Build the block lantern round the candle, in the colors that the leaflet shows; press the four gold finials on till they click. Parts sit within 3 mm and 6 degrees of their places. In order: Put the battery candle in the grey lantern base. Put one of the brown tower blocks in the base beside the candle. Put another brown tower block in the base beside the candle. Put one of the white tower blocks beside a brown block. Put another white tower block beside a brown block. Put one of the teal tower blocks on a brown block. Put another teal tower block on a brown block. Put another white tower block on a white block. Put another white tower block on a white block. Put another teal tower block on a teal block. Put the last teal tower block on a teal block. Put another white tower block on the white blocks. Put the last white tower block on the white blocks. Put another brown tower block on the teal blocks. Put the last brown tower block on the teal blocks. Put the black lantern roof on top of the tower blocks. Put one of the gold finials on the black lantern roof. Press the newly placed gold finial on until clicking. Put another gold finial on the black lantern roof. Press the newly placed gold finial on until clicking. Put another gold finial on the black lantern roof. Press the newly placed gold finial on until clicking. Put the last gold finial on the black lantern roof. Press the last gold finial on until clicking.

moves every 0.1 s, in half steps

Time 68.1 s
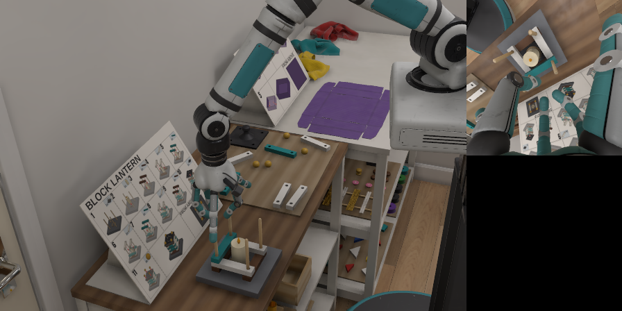C532 R483717541499600500406499534030t500477646i612463630m513519646r486519647l389464631e549578561

R543508601501470499500l498499498
R542514600500468500500
R542514600500466500500
R545516600500466500500l499500499
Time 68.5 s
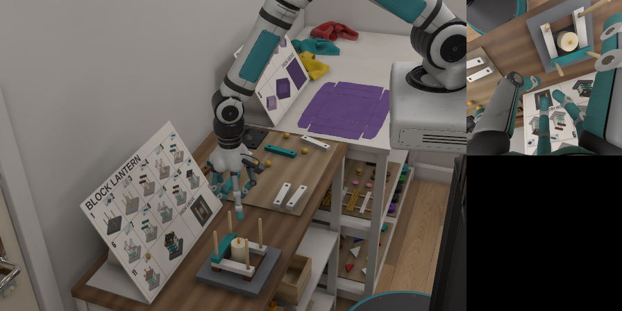C532 R491719562500600500401500511030t500477646i613464629m513519646r486519647l387463629e550573572

R543518598501466499500
R542520600501464499500
R542520600500464500500
R542520600501466501500
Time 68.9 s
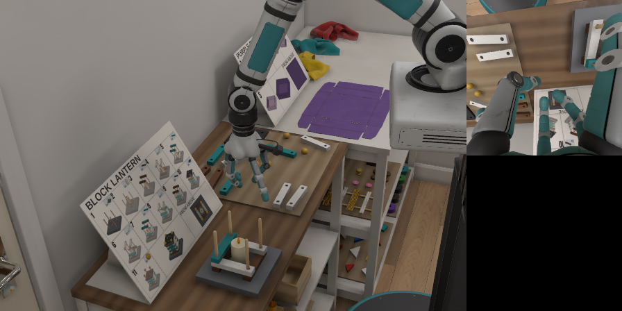C532 R500724583500600499401500485030t500477646i613464629m513519646r486519647l389464631e550572583

R543522598501466501500l498499498
R543524598501466499500
R543526598501466499500
R542526597500466500500l499500499
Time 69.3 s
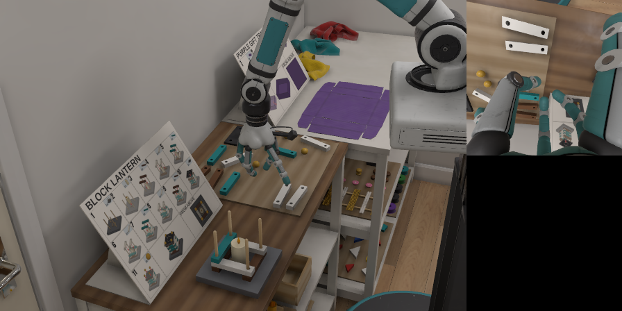C532 R509729604500600500408500461030t500477646i613464629m513519646r486519647l387463629e550574596

R542524597501466501500
R540524598503464500500
R542524600501464499500
R540524598500466500500
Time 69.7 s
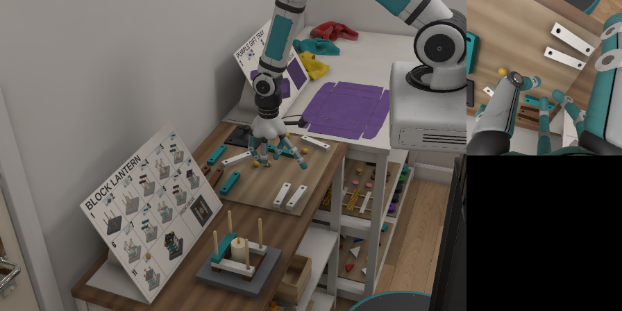C532 R517735625500600500421500439030t500477646i613464629m513519646r486519647l389464631e552577611

R542526597501466501500l498499498
R542526597503466500500
R542524597501466499500
R540524598500470500500l499500499
